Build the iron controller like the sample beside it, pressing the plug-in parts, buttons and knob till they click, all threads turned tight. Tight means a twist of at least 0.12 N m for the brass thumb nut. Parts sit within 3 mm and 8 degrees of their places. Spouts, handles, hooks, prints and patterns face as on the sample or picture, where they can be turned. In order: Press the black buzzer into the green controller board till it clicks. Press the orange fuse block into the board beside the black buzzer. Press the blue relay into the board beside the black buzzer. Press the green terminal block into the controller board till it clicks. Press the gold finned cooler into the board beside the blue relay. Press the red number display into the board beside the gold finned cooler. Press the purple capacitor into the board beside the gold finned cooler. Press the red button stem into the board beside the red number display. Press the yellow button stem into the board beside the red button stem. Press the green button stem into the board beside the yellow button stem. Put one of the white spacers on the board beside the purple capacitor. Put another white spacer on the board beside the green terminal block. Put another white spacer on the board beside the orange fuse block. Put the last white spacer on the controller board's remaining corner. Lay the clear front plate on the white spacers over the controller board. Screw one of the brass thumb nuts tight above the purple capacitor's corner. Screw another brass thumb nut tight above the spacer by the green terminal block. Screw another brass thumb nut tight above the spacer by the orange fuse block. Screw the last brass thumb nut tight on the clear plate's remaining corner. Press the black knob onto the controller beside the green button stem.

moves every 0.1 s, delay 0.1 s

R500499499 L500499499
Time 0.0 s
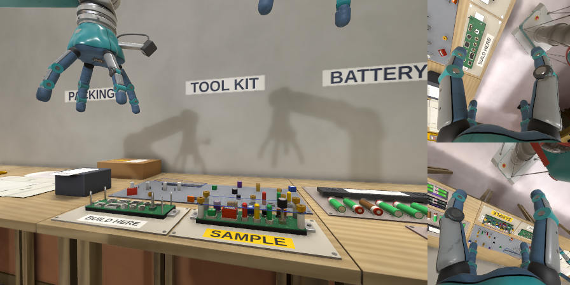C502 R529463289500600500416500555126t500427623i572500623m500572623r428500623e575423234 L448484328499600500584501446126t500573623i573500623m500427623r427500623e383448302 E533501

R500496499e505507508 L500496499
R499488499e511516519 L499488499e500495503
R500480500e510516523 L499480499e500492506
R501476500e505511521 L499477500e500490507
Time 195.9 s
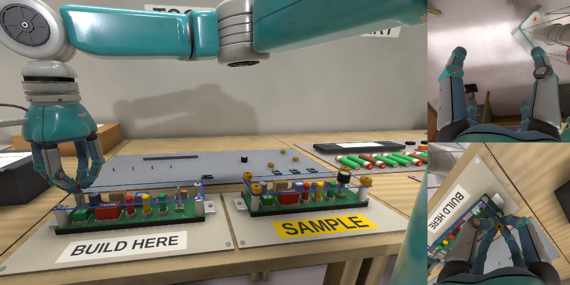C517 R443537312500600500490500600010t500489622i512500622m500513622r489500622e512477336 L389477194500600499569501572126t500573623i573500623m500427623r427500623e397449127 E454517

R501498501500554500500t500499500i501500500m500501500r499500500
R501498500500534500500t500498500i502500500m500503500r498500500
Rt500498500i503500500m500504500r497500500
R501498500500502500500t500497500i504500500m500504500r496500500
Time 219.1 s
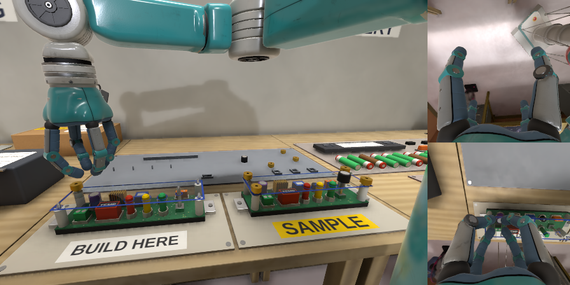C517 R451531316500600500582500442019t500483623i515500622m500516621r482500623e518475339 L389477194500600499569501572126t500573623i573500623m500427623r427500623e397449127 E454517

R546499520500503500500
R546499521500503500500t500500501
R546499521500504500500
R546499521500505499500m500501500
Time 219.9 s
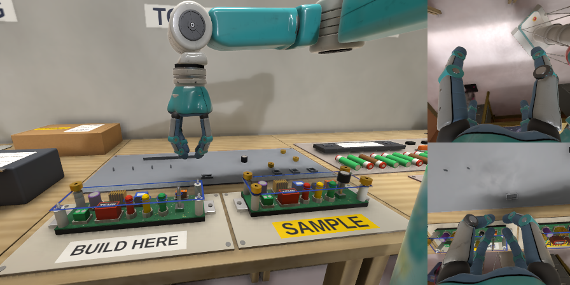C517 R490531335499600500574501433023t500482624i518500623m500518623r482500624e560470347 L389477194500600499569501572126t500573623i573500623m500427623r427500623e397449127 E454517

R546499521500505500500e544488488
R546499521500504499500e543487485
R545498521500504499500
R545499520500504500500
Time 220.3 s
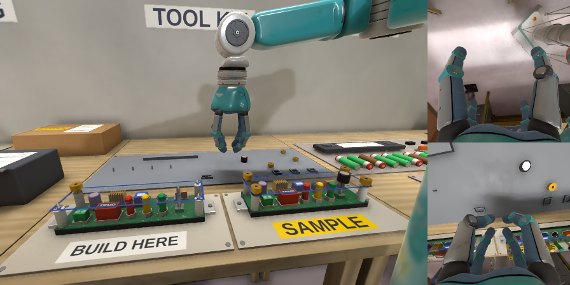C517 R511531345500600500569500428023t500482624i518500623m500518623r482500624e580464342 L389477194500600499569501572126t500573623i573500623m500427623r427500623e397448127 E454517

R545498521500503500500
R545500521500503500500
R540504519
R532508515500502500500
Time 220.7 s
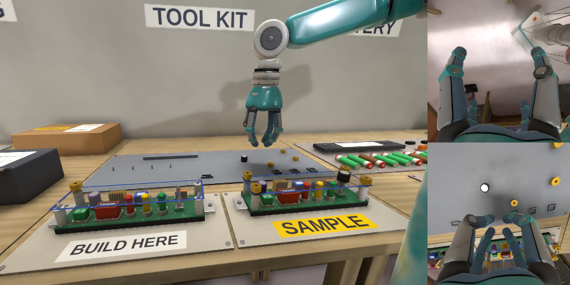C517 R530531354499600500566500425023t500482624i518500623m500518623r482500624e595458333 L389477194500600499569501572126t500573623i573500623m500427623r427500623e396449127 E454517

R518512509
R507513503
R501508500
hold
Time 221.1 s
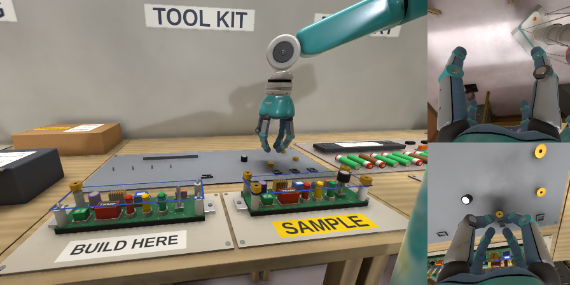C517 R537537357499600500565500424023t500482624i518500623m500518623r482500623e600456330 L389477194500600499569501572126t500573623i573500623m500427623r427500623e397449127 E454517

hold
hold
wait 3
R501506500
R502513500
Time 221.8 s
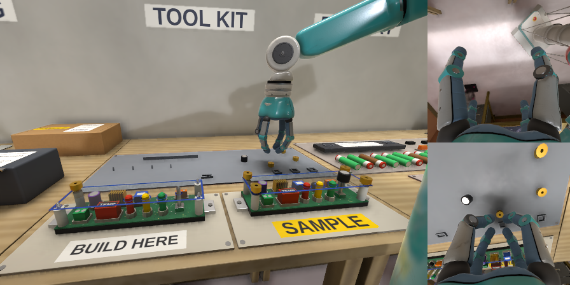C517 R537537357499600500565500424023t500482624i518500623m500518623r482500623e599457330 L389477194500600499569501572126t500573623i573500623m500427623r427500623e397449127 E454517

R502518500
R502520500500501499500t500505500i497500501m500496501r505500500
R501516499t500506500i496500501r506500500
R500510499m500495500
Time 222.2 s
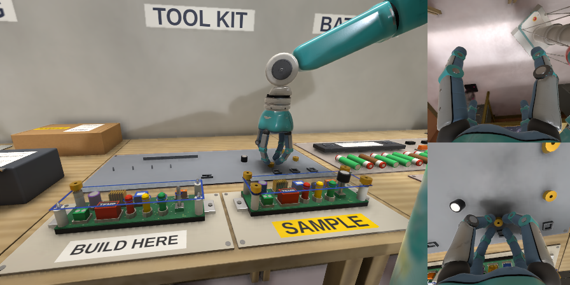C517 R538546357500600500564499423020t500484624i517500623m500517623r483500624e598459332 L389477194500600499569501572126t500573623i573500623m500427623r427500623e397448127 E454517

R500504499t500505499i494500499m500494499r506500499
Rt500504498i495500497m500494497r505500497
Rt500509494i486500492m500486492r514500492
Rt500515491i479500487m500478486r521500486
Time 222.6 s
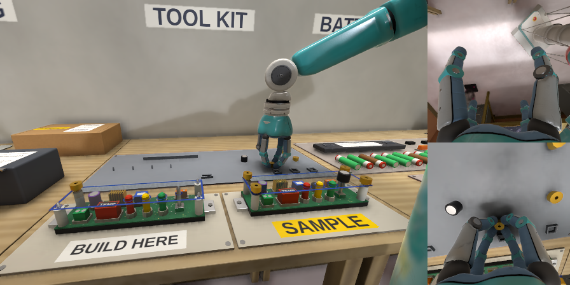C517 R537547357500600500564500423012t500488623i514500623m500514623r488500623e597461333 L389477194500600499569501572126t500573623i573500623m500427623r427500623e397449127 E454517

Rt500516490i477500486m500476485r523500485
Ri478500486m500477486r522500486
hold
hold
R501492500
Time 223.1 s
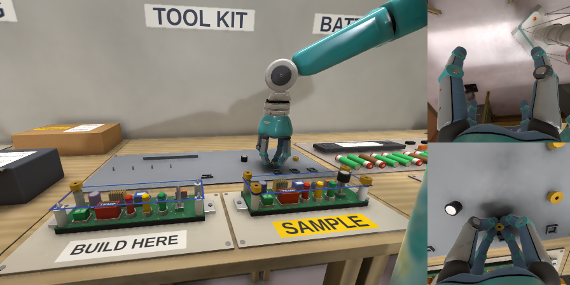C517 R537547357500600500564500423010t500489622i512500622m500513622r489500622e597461332 L389477194500600499569501572126t500573623i573500623m500427623r427500623e397449127 E454517

R500483499501499500500
R494473495501497500500
R485467491500495500500
R473472484499493500500
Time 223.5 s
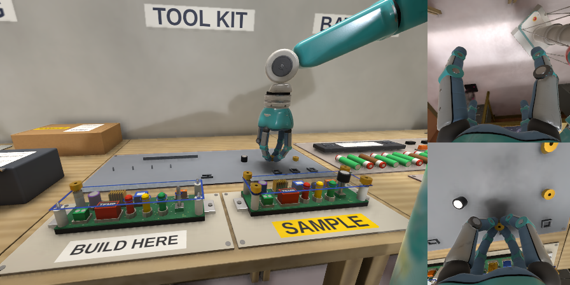C517 R536541356500600501566500425010t500489622i512500622m500513622r489500622e598458331 L389477194500600499569501572126t500573623i573500623m500427623r427500623e396449127 E454517

R462482477500491500500
R457491474500489500500e471511520
R455497473500487500500e467511521
R455499473500486500500
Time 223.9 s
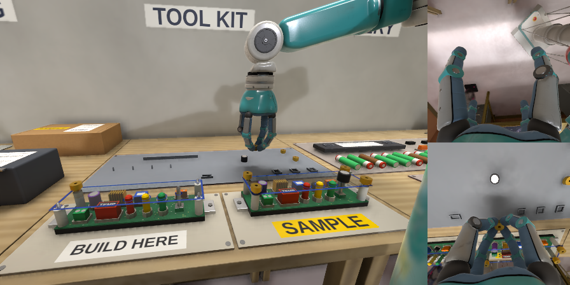C517 R521533348500600500575500434010t500489622i512500622m500513622r489500622e591461337 L389477194500600499570501572126t500573623i573500623m500427623r427500623e397449127 E454517

R456499473500486500500
R456499473500486500500
R455499473500485501500
R455499473499484501500
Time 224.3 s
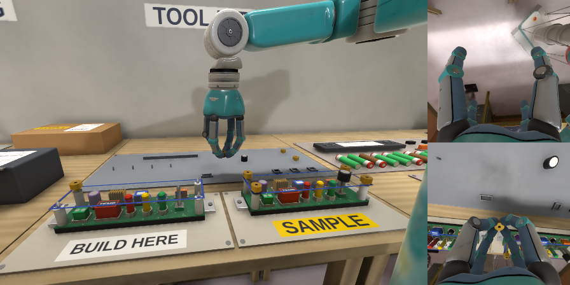C517 R502533336501600501588500452010t500489622i512500622m500513622r489500622e572467345 L389477194500600499569501572126t500573623i573500623m500427623r427500623e396448127 E454517

R455499473500484500500
R456499473500485500500
R456498473500486500500
R456498473500486500500e449504494
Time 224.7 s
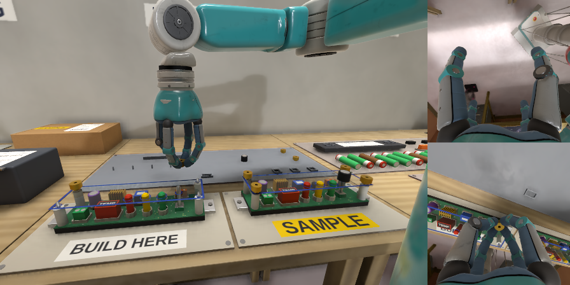C517 R482533324500600500597500474010t500489622i512500622m500513622r489500622e550472348 L389477194500600499569501572126t500573623i573500623m500427623r427500623e397448127 E454517

R455499473500487500500
R455499472500488501500
R456500473500489501500
R460500475500491501500
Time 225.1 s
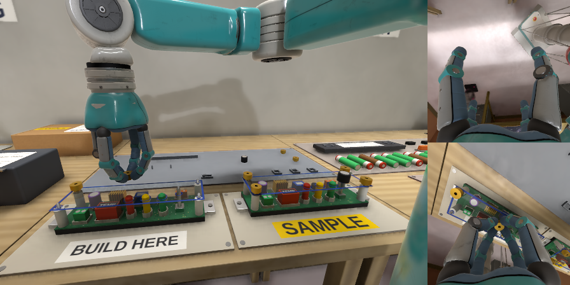C517 R462533312500600500600500494010t500489622i512500622m500513622r489500622e527475343 L389477194500600499569501572126t500573623i573500623m500427623r427500623e397449127 E454517

R465500478500494500500
R475502484500497500500
R485504491
R494503496
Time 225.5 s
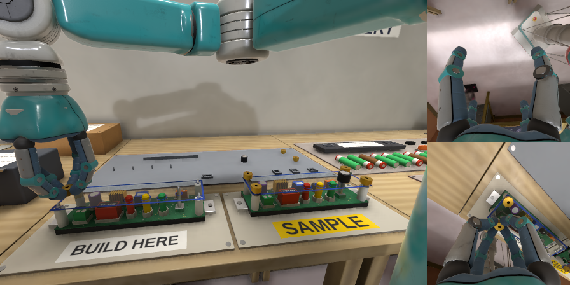C517 R446534303501600500600499504010t500489622i512500622m500513622r489500622e511477335 L389477194500600499569501572126t500573623i573500623m500427623r427500623e397449127 E454517

hold
hold
hold
hold
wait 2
